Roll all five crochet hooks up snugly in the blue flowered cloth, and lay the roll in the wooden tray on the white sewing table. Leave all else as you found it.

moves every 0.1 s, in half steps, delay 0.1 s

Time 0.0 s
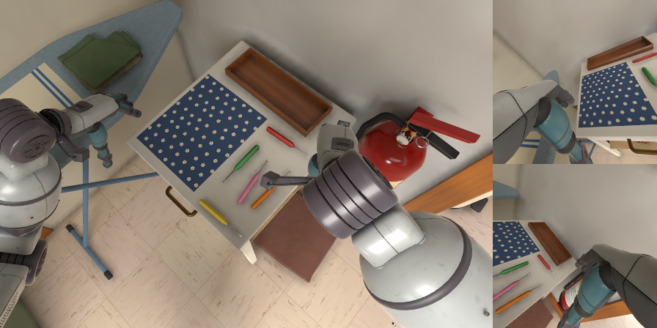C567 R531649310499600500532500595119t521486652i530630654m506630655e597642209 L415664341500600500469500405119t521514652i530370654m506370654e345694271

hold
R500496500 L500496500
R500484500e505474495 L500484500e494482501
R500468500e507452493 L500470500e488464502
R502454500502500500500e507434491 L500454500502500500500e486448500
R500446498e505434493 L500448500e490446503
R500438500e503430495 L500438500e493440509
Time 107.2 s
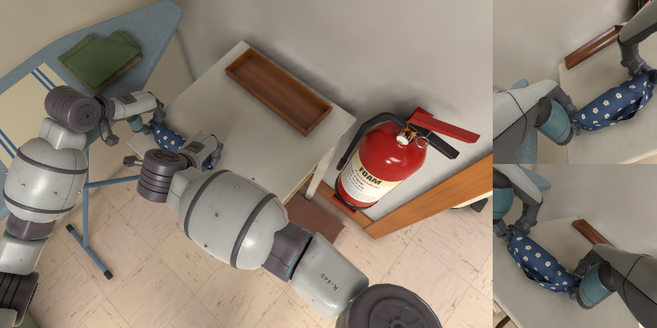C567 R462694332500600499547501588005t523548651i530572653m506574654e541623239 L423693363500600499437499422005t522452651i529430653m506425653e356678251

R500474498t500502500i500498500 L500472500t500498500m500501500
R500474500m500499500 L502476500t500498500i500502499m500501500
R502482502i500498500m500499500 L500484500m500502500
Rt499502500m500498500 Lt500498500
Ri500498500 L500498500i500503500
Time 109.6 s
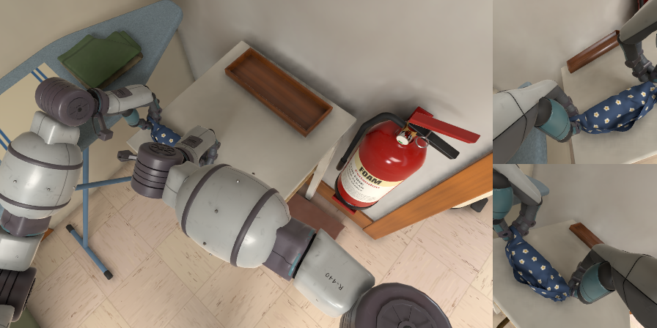C567 R462687332500600499547501588000t521550653i530565655m506563654e542620239 L423687363500600499437499422000t522451652i530432654m506431654e356676253

R523470477504496499500t500476501i501526502m500521501 L498522500
R539456458508492497500t501471501i500531500m500532500 L498528500
R546448441508490497500t500475499i500524499 L500524500
R550452424510488497500 L500516500t500500499i500500499m500497500
R551462414512488496500m500505500 Lt500510501i500491500m500490501
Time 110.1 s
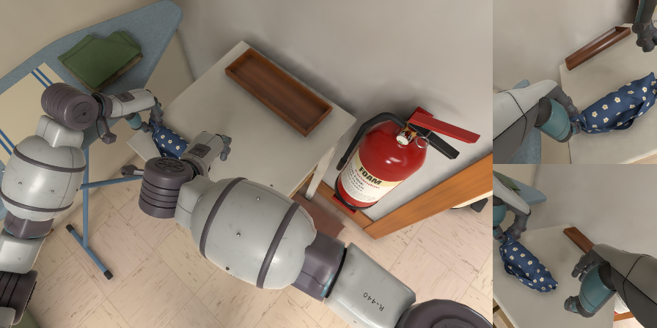C567 R469679324502600504543496590050t521523654i530594655m506594655e554615235 L422692363500600499437499422000t522451652i530432654m506431654e356677251

R550472408511488494500t500498500 Lt499516501i500486500m500486500
R549476406509488495500 L500494500t499505502i500496501m500499501
R547480406507488495500 L500474500t500502500i500499500m500501500
R549480406508488497500 L502454498500502500500t500502500i500498500m500499500
R548480408508488497500 L507438491502504500500t500508500i500492500m500492500
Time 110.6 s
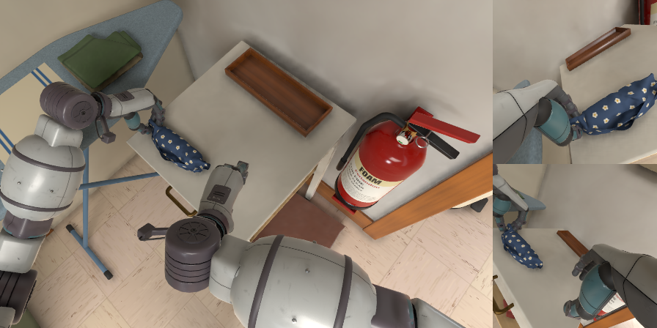C567 R481671303505599515533485593060t521518653i530598655m506598655e575610221 L423691363500600499437499422017t521461654i530423655m506424655e356677251

R545480415508490497500 L517440479502506500500t500511500i500490500m500489500
R533484433506492497500 L535458463502506500500t500511500i500489500m500489500
R522490455504494497500 L547484449500506498500t500511500i500489500m500489500
R511498478 L552500442500504498500t500511500i500489500m500489500
L549500447500504498500t500511500i500489500m500489500
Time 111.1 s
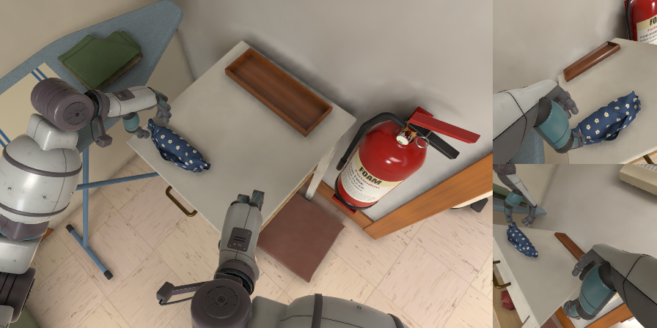C567 R491667284505597523525477594060t521518653i530598655m506598655e590608206 L430679355501600501434501425048t521476653i530407655m506407655e356675253

L544502451500504500500t500512500i500489500m500489500
L535502463t500512500i500489500m500489500
L521500479t500510500i500491500m500491500
hold
R500500500 L500500500
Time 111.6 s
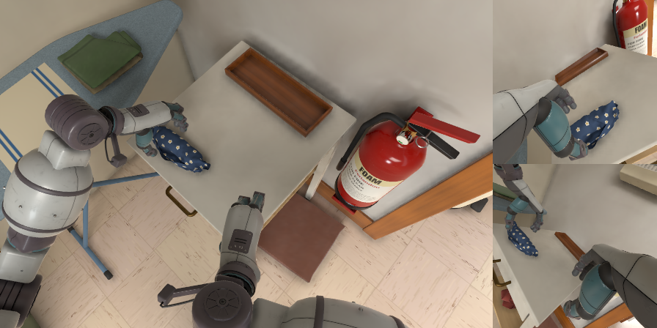C567 R491667284506597522525477594060t521518653i530598655m506598655e590607205 L439679346501600502432502426082t521493653i530391655m506391655e357679250

hold
hold
hold
L500518498498500500500t500502500i500498500m500498500
L497536496496500503500
L497552496
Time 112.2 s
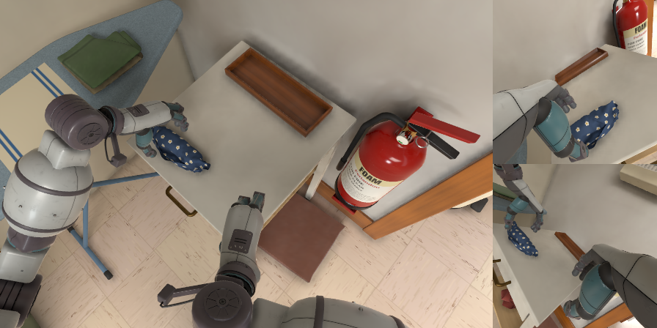C567 R491667284506597522525477594060t521518653i530598655m506598655e590607205 L439680346501600501432501426085t521495653i530389655m506389654e357679249

L498552498e503518479
L500550498
L498540498t501499500i499502500m500502500
L493526495t501496500i499505500m500504500
L488510490i500505500m500505500
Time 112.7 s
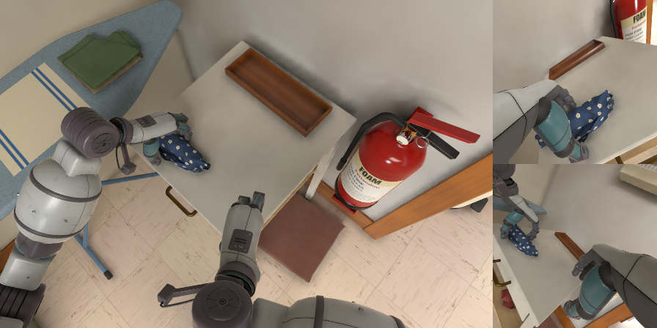C567 R491667284506597522525477594060t521518653i530598655m506598655e590607205 L438692345500600499432500426088t521496653i530388655m506388654e357683245

L484500484t500496500i500505500m500505500
L481500480t500496500i500505500m500505500
L481500478t500496500i500505500m500505500
L483500480t500496500i500505500m500505500
L483500480t500496500i500504500m500505500
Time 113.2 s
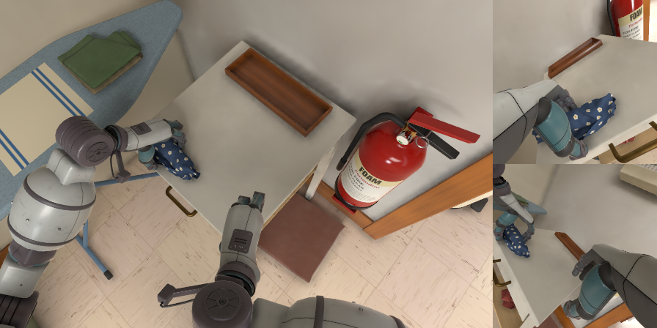C567 R491667284505597522525477594060t521518653i530598655m506598655e590607205 L434694341500600500432500426074t522490653i530396655m506396655e353684241

L481498480t500496500i500505500m500505500
L481500480t500496500i500504500m500505500
L481500480t500496500i500505500m500505500
L481500480t500496500i500504500m500505500
L481502480t500496500i500505500m500505500
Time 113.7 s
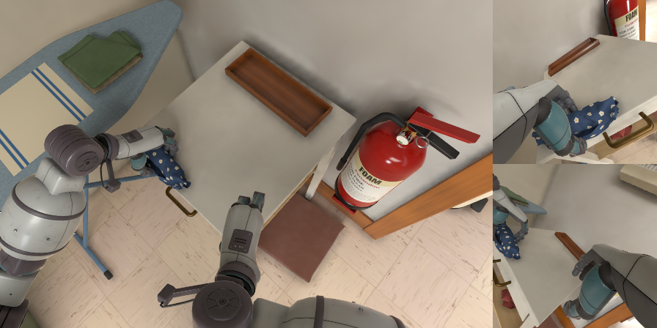C567 R491667284505597522525477594060t521518653i530598655m506598655e590607205 L430693336500600500432500426061t522484653i530403655m506403655e348684236

L486506484511500490500t500496500i500503500
L488512488523500479500t500496500i500503500m500503500
L490514487529500474500t500495500e485544407
L490512487527500474500t500495500i500503500m500503500e493542410
L490512489527500474500t500495500e496538414
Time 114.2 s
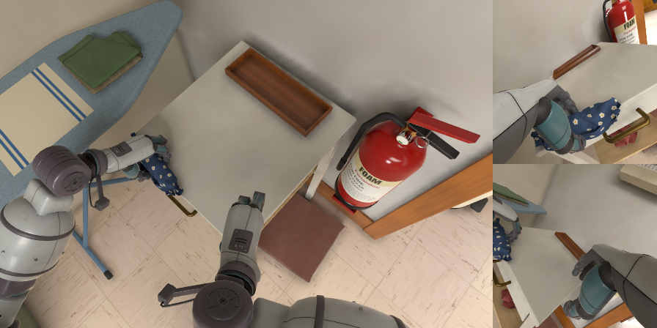C567 R491667284505597522525478594060t521518653i530598655m506598655e590607205 L427695333511599512433516427050t522478653i530409655m506408655e343689223

L491512493525500476500t500498500e497532422
L493508495516500486500t500495499i500504499m500503499e501520447
Lt500495499i500504499m500503499e503508477
Lm500503499
L502504502500500500500i500502500
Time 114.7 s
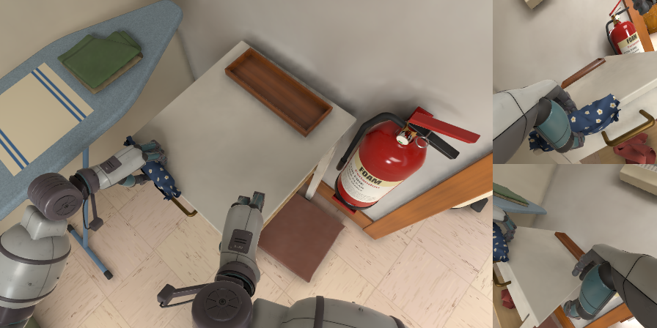C567 R491667284506597522525477594060t521518653i530598655m506598655e590607205 L426696332525593527437537432040t522472653i530413654m506411654e343695208

Lt500497500i500502500m500502500
L500500500i500502500
Lt500497500i500502500m500502500
Li500503500m500503500
Lt500497500
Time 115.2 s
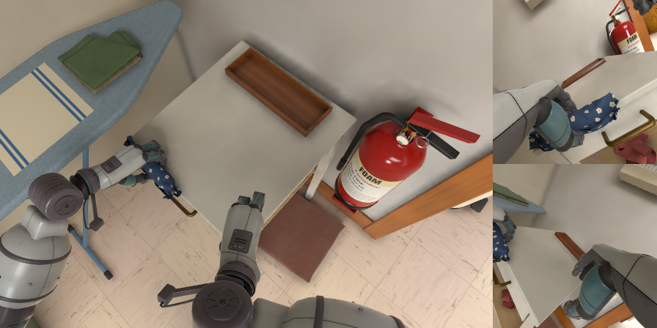C567 R491667284506597522525477594060t521518653i530598655m506598655e590607205 L426697332525593528437537432035t522469653i530415654m506413654e343695208

Li500503500m500503500
Lt500497500i500503500
Lt500497500i500503500m500503500
Lt500497499i500503499
L500502500t500497499i500504499m500503499
